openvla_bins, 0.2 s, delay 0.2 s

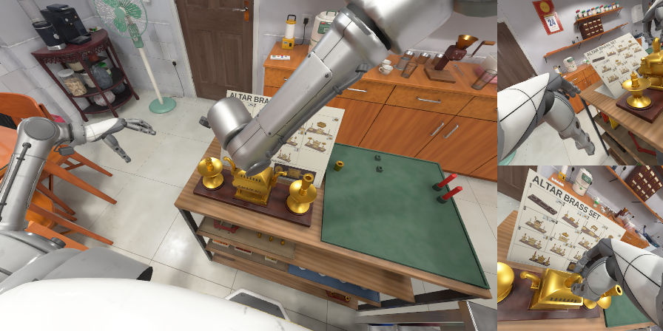R 20 -24 585, -2 63 78, 62 -60 50, 19, tips 15 30 134, 26 67 135, 7 64 135, -11 47 60. L -372 -68 667, 44 47 77, -55 81 -18, 104, tips 9 10 133, 25 -112 135, 6 -113 135, -11 -113 131. Base. Camera 652, 0 -63 -78

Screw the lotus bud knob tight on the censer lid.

128 128 128 128 130 132 11 128 128 128 128 128 128 128 128 128 128 128 128 128 128 128 128 128 128 255 128 128 128 128 128 128 128 128 128 128 128 128 128 128 128
